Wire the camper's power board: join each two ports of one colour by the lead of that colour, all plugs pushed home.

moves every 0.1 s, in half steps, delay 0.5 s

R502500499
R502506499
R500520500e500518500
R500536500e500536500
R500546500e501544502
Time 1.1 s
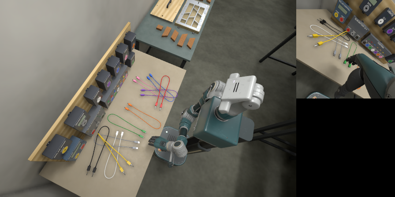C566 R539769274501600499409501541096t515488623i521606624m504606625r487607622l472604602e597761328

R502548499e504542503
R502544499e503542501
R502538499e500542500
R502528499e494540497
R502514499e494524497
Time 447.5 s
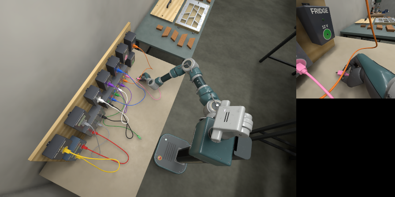C566 R507800427438577516524500597001t515534624i517557626m506543570r491540562l479540556e591709401

Rm500500497l500501498
hold
Rm500501498r500501499l500501499
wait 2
Rr500501499
R507494497
R516490492
R533484486
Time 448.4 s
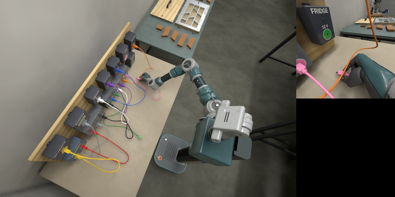C566 R507800427438577516524500597002t515534624i516557626m507545563r490542557l478542551e591709401

R556480478500502500500e531472509
R571474468500504500500e520442508
R582466463500508500500t502519494i503481493r500501500
R577450463500510500500t502522492i504478491
R557426466500508500500t503526490i505474489
R524404471500506500500t504529488i506471486
R500394478500506500500t504532485i506468483e555488500
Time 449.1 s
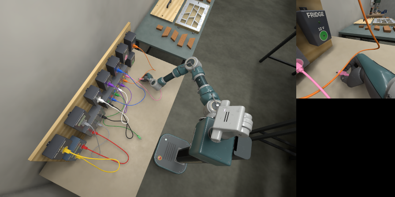C566 R514797425439577516524500597002t515534624i516557625m507545563r490542556l478542551e597705403

R483390484502506499500t505535483i507466480e542498500
R477392489500506500500
R471392492500506500500
R468392493501506502500i507466481
R462396494501506502500
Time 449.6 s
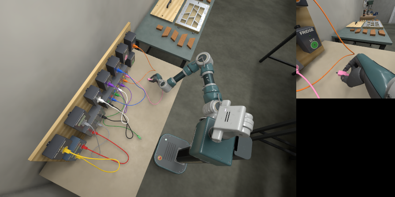C566 R531781416440577520531500595001t515534624i516557626m507545563r490543556l478542551e613696404

R454400498500506500500t505529487i505472486m500501499r500500499l500500499
R445404502t504521492i504480491m500501498r500501499
R436412506500502500500t504517494i503483493e447458492
R428428512t503517494m500499500
R420446519503502501500m500500501
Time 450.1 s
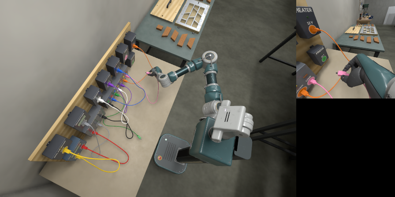C566 R524751414441577524537500593001t514534624i516556626m507545563r490543556l478542551e617693404

R422468522
R434488521t503519493i504481492r499500500
R454502515t503522492i504478491
R474506510t504526490i504474488
R487504504t504525490i501475488
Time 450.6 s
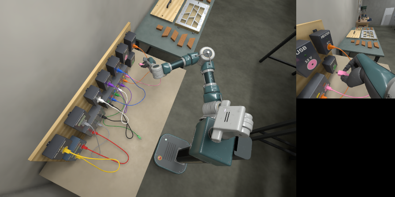C566 R508728416442578525540500592002t515534624i516557626m507545562r490544555l478542550e604683403

Rt504517494i502483493
hold
hold
hold
hold
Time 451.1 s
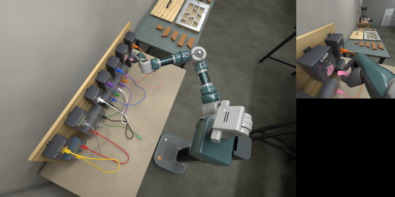C566 R492725421442577526540499592002t514535624i518557626m507546563r490544555l478542550e591680400

R501498497
hold
hold
hold
hold
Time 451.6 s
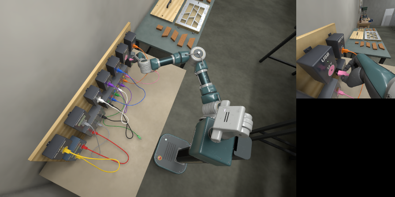C566 R491725422442577526540499592002t514534624i516557626m507546563r489544555l478542550e590680400

hold
hold
hold
hold
hold
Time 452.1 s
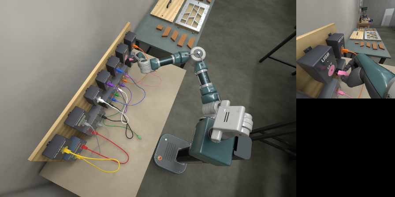C566 R491725422442577526540499592002t515534624i516557626m507546563r489544555l478542550e590680399

hold
hold
hold
hold
hold
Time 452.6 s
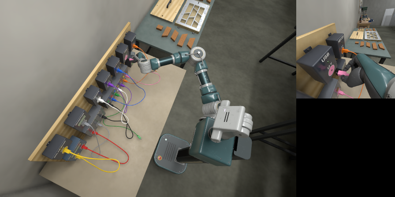C566 R491725422442577526540499592002t515534624i516557626m507546563r489544555l478542550e590680399

hold
hold
hold
Rt505517494
hold
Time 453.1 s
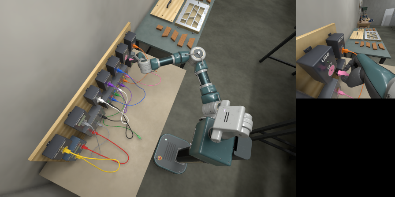C566 R491725422442577526540499592002t515534624i516557626m507546563r489544555l478542550e590680399

R501498497500504500500t504521492i503479491
R498496496499510498500t503522492i504478491
R496494495499514498500t502522492i500477490
R496492495499514498500t505521492i496477489
R497494495499512498500t506521492i503477490
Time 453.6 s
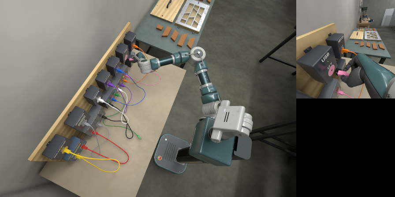C566 R491725422442577526540499592002t515534624i516557626m507546563r489544555l478542550e590680400

hold
hold
hold
Rt505521492i499477489
hold
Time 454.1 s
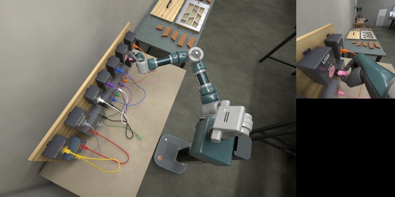C566 R490724422445578531548499588002t515535624i517557626m507546563r489544555l478542550e586680398

hold
Rt505522492i503478491
hold
hold
Ri499476489
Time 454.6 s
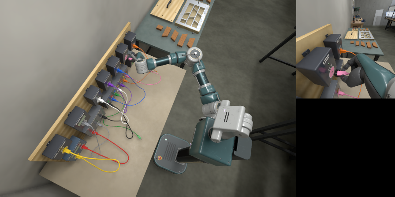C566 R490724422447578532551499586001t515535624i520557626m507546563r489544555l478542550e584679397

hold
hold
Ri504478491
hold
hold
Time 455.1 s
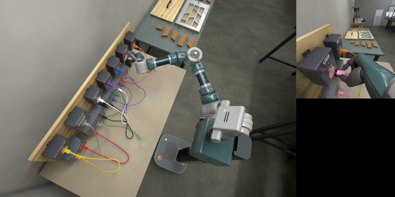C566 R490724422447578532550499586001t517535624i523557627m507546563r489544555l478542550e584679397

hold
Rt500521492i504478490
hold
hold
hold
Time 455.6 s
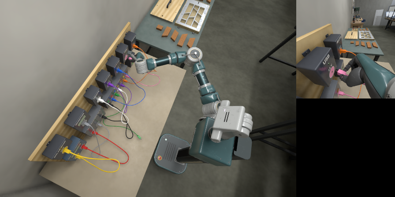C566 R490724422447578532550499586002t519535624i516557626m507546563r489544555l478542550e584679397

hold
hold
hold
hold
hold
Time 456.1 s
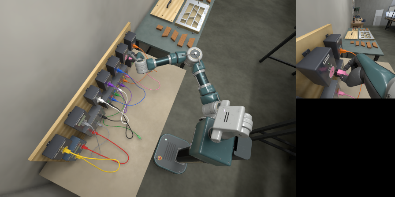C566 R490724422447578532550499586002t518535624i518558626m507546563r489544555l478542550e584679397

hold
hold
hold
Ri502477490
R499496498499498498500
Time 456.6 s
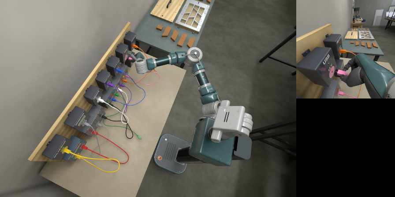C566 R490724422447578532550499586002t517535624i518558626m507546563r489544555l478542550e584679397

R494496501497494495500
R492496502496492491500
R494498501497494493500
R496498500498496496500
R496498500
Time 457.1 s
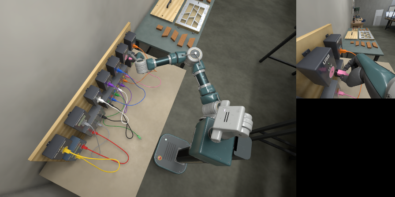C566 R490724422447578532550499586002t517535624i517558626m507546563r489544555l478542550e584679397

R493498499
R490498498
R491498500
Rt500521492
hold
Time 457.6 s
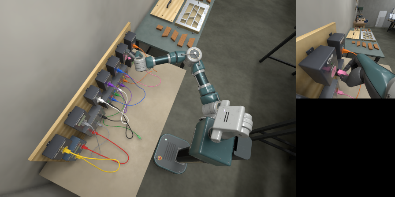C566 R488724423449582527546499589002t517535624i516557626m507546563r489544555l478542550e583679397

hold
hold
hold
R496500495501500502500t502522491i505475489
R491502495502498504500t502523491
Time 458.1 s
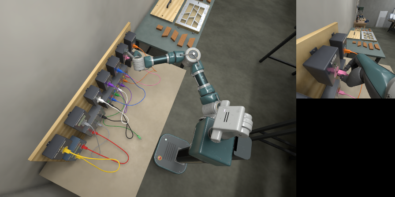C566 R486724423449582527546499589002t517535624i516557626m507546563r489544555l478542550e581679396

R488502494
R487500495501498502500t502527488i506470485
Rt503532485i507466481
Rt503536482i508462477
Rt504539479i509458473
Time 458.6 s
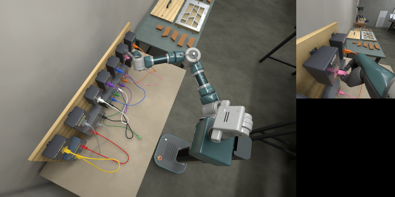C566 R486724424449582527546499589002t516535624i516558626m507546563r489544555l478542550e581679396

Rt505543475i511455469
R495500494t505544473i511453466
R493500495t505542474
R490500498t505540475i512450464
R490498498t506536478i513447462
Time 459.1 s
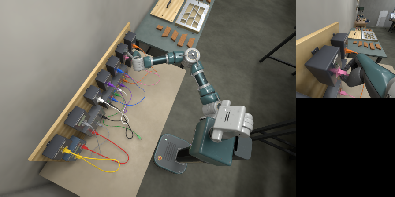C566 R484724424448581527545499589001t516536624i516558626m507546563r489544555l478542550e580679396

Rt506533480
R492500497501498502500
hold
hold
hold
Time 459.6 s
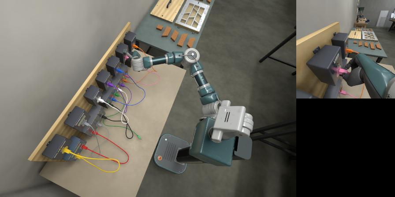C566 R484725424448581527545499589000t514543622i515564627m507546563r489544555l478542550e579679395

hold
hold
hold
hold
Rt506532482i513445462
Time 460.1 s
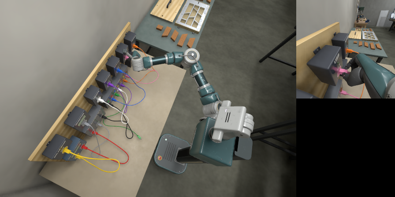C566 R483725424448581527545499589000t514543621i515565626m507546563r489544555l478542550e579680395

hold
hold
hold
hold
hold
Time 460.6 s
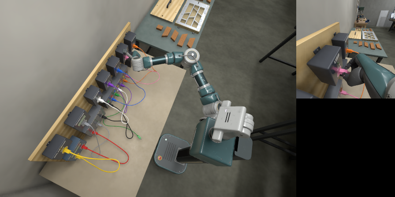C566 R483725424448581527545499589000t514543621i515565626m507546563r489544555l478542550e579680395

hold
R499498498t503517492i506467487
R505498497t500500499i500499500
Rt500499500i500501500
R505496496i500503500
R510486493t500499500i500502500e507488501
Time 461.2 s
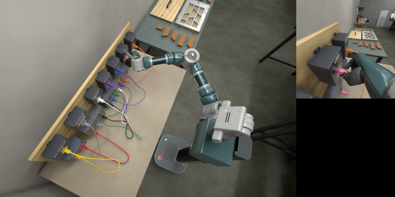C566 R483725424448581527545499589000t514543622i515565626m507546563r489544555l478542550e579680395

R516474488500502500500t500498500i500502500
R531466467500514500500t500491501i500503499m500499504r500498504l501499503
R542472444500528500500t500490502i500501499m500500504r500499503l500499503
R543494424500544500500t501491501i500498499m500498507r500498506l501498506
R542520411500554500500t501495501i500497500r500499503l500499503e446490471
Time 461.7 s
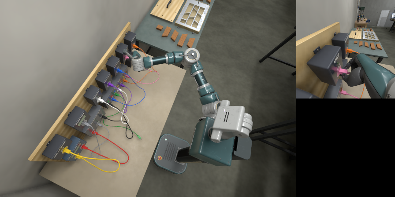C566 R484724424447581527545499590001t514540622i515567627m507546563r489544555l478542550e580680396

R538536408500558500500i500497500m500499504e433482459
R539540410500560500500m500499503r501498504l501500502e432474451
R539542410500560500500m500500502l501500502e432478446
R540542412500562500500m499500502e435482443
R540542412499562498500m499500502r500500502l500500502e439488443
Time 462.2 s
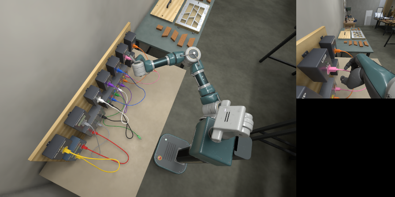C566 R494720412455580539565500576011t515530624i515568625m507544568r490542560l478540555e579675394

R538542413497560499500t500499500m500501502e445494446
R538542413498560501500r499501501e454504456
R538542413500560500500m500501501e461516465
R538542413499560498500
R537544416498562501500
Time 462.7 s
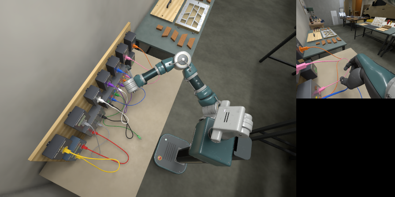C566 R505731389482580558595500530011t515528624i515567626m506543572r491539565l479540558e562669381

R535544416498562501500l501499500
R533544417500562500500
R526544416500562500500
R516544419498564501500
R503544423497566499500e495532503
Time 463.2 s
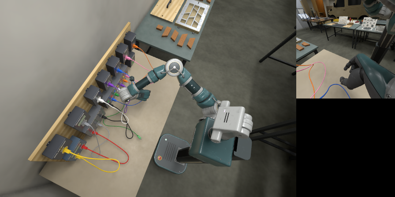C566 R516742366515579559597499476013t515527624i515566626m506544574r490540566l478540559e551671371

R493544426499568498500e495534503
R483544428500568500500
R478544431500566500500
R474544433498566501500
R474544433498568501500
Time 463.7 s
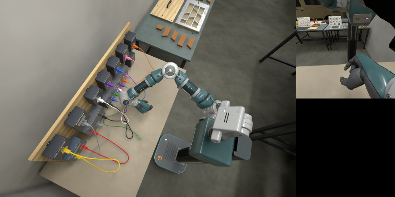C566 R524753345545579542568500427013t515527624i515566626m506544574r490540566l479539559e548680371

R476542432500568500500
R477542433500568500500
R474544433498568501500
R471548436498566501500
R467552445500562500500
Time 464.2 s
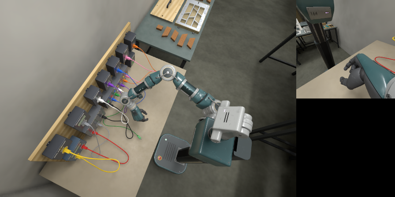C566 R519765325562578508514500401013t515527624i515566626m506544574r490540566l479539559e547689373

R459556457500556500500
R455554475498542501500
R458548491499526503500
R469534500501514502500
R480520501
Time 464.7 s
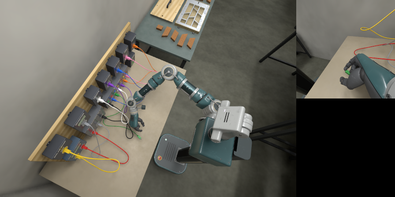C566 R512777307557577472455500411013t515527624i515566626m506544574r490540566l479539559e551696378

R491508500
R499502498500502500500
hold
hold
hold
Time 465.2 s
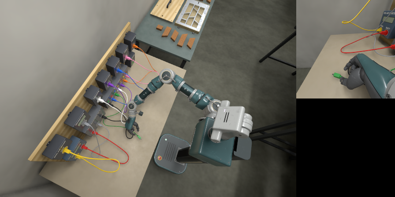C566 R502788302547577458433500426013t515527624i515566626m506544574r490540566l479539559e551705377

hold
R501500497
hold
hold
R507506492
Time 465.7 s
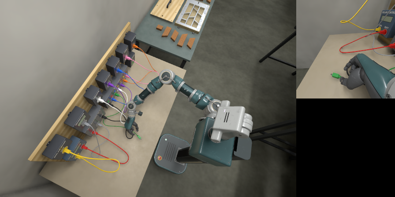C566 R500789303547577457432500427013t515527624i515566626m506544574r490540566l479539559e550706377

R515512486
R524524477501500502500
R530532474
R526534476
R518532482
R510524489
R506514495502500499500
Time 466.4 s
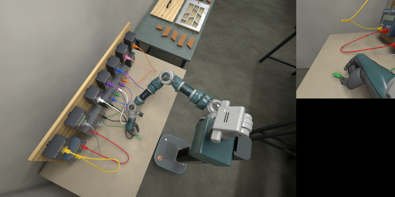C566 R502791301546577457432500427013t515527624i515566626m506544574r490540566l479539559e550707376

R503506496
hold
hold
R502500499
R502498499
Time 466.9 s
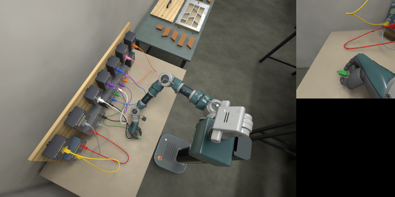C566 R507799297546578457432500427013t515527624i515566626m506544574r490540566l479539559e551712376

Ri500499500
R501498497
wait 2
R501498497t500504500i501494500
hold
Rt500504500i500494500
Rt500504500i500494500
R501498497t500504500i501494500
Rt499500500i501498499
Rt501513496i502486494m500500499r500500499l500500499
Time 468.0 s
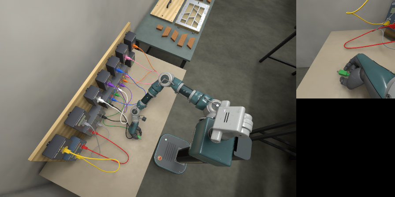C566 R508799297546578457432500427012t515528624i515565626m506544574r490540566l479539559e550712375

Rt503526490i504475488m500500497r500500497l500500498
Rt505534483i507468482l501500497
Rt505533484m500500497r500500497
Rt504533484m500500497r500500497l501501497
Rt505533485m500500497
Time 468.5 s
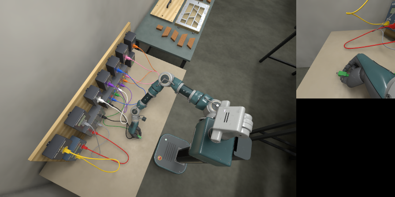C566 R507799297546578457432500427004t515532625i516558627m506544574r490540566l479539559e550712375

Rm500500497r500500497l500500498
R504498498m500500497r500501497l500500498
R511492499500496500500
R521484503502490499500t505533484m500500497r500501497l500501498
R539476512502476499500
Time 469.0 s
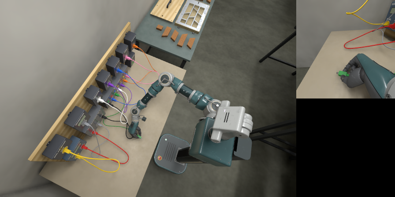C566 R508799297546578457432500427001t515534624i516556625m506544570r490540562l479539556e550712375

R554470525502464499500
R562468541502454499500m500501498r500501499l500501499
R563472556502446499500
R561480566502442499500e510490511
R558484570502442499500m500500499r500502499e509494509
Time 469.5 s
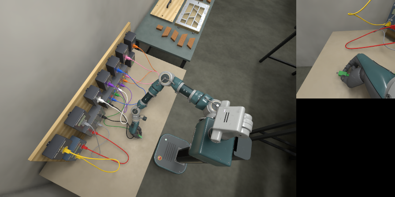C566 R510797297548578459435501424001t515534624i516556625m506544566r490541558l479540553e551710376

R557486572504442498500e509504509
R553486577504442498500e509502509
R549488579502442499500e509502509
R546488582502442499500e515500513
R545488585504442498500
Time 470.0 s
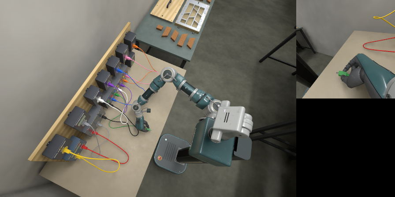C566 R524791309559578481467502405002t515534624i516556625m506545564r490542557l478541551e553703380

R544488586504444498500e519494515
R542488586502444499500e526500521
R543488588503444501500
R542486591503444501500
R541484589503446501500
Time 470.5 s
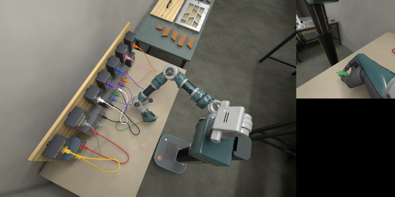C566 R540787334559578518525503403002t515534624i516556625m506545563r490543556l478541551e557702383

R539482590503446501500
R540482592503446501500
R541480594502448499500
R539480594502448499500t506533484
R537478595503448501500e583486533
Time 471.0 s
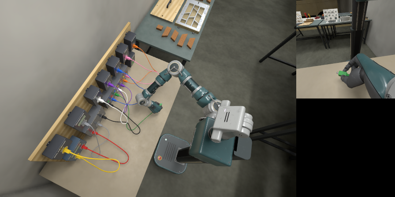C566 R550784360542578546570505429002t515534624i516556625m506545563r490543556l478541551e564698389

R537478595503448501500e604500536
R536476598501448502500e622510532
R532476598501448502500e639518526
R527476598503448501500e647528515
R520474597503446501500e649532501
